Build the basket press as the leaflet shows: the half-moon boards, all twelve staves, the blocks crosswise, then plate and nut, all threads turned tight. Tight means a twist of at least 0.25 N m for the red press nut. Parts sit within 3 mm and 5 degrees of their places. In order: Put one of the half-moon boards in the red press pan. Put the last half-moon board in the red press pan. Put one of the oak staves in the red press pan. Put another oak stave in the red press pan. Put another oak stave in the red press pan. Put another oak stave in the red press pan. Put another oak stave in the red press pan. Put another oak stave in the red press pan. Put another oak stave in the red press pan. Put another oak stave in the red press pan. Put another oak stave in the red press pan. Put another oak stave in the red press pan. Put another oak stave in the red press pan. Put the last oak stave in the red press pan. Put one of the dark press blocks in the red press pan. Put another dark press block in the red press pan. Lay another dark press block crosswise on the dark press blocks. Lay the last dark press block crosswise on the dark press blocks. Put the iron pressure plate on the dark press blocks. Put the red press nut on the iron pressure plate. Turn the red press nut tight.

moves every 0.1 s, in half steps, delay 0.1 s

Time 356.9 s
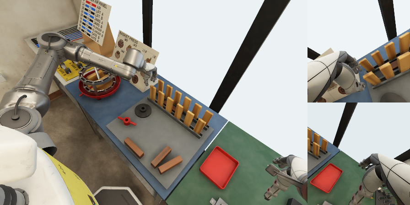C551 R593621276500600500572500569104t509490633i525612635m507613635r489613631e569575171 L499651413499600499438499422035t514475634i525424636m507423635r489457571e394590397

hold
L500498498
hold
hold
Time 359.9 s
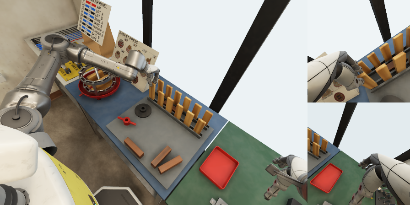C551 R593621276500600500572500570104t509490633i525612635m507613635r489613631e569575171 L502651413500600500431500427007t516464634i526441636m507440635r489457566e394590397

L419442553t502482494r500499497
L410454560t502482494r500499497
L408458562t502482494
L410460560t502482494r500499498
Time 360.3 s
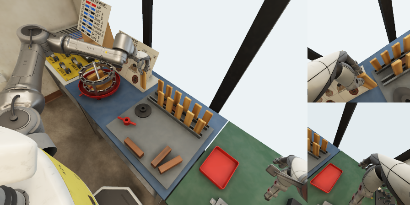C551 R593621276500600500572500570104t509490633i525612635m507613635r489613631e569576171 L487638423500600500431500427007t516464634i526441636m507440635r489455562e380581393

L410462560t502482494r500498499
L408464560500498500500t502482494
L408468560t502482494e454476473
L408468562t501482494
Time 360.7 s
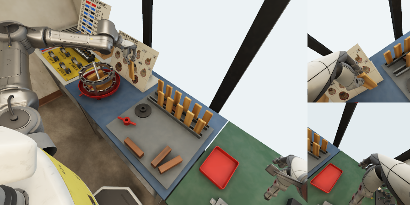C551 R593621276500600500572500570104t509490633i525612635m507613635r489613631e569576171 L470631434500600500431500427007t516464634i526441636m507440635r489453560e366576386

L408468562t501482494
L408468562t501482494
L408468560500498502500t501482494
L408468560t501482494
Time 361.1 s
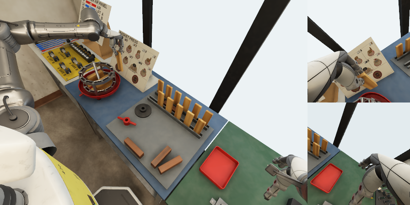C551 R593621276500600500572500570104t509490633i525612635m507613635r489613631e569576171 L449624449501600500432500427007t516464634i526441636m507440635r489453560e357572381

L411468558t501482494
L427474549t501482494
L442480536t501482494
L469488518t501482494i497511495
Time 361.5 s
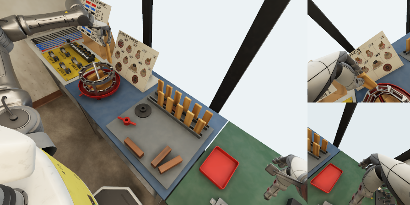C551 R593621276500600500572500570104t509490633i525612635m507613635r489613631e569576171 L431618462500600499432500427007t516464634i526441636m507440635r489453560e354571378

L490492505t501482494
Lt501482494
Lt501482494m499507497
Lt501482494
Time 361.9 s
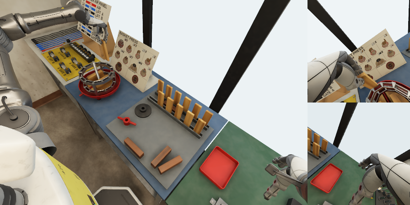C551 R593621276500600500572500570104t509490633i525612635m507613635r489613631e569576171 L427617464500600499432500427007t516464634i525441636m507440635r489453560e354571378

Lt501482494
L500498496t501482494
Lt501482494
L500496496t501482494
L500496496t501482494
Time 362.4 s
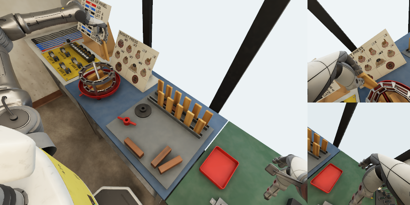C551 R593621276500600500572500570104t509490633i525612635m507613635r489613631e569576171 L427617464500600500432500426007t516464634i525441636m507440636r489453560e354571378

Lt501482494
Lt501482495
L500512498t501482495
L502536498498498498500t501482494
L502552500t501482494
L500554500498498500500t501482494
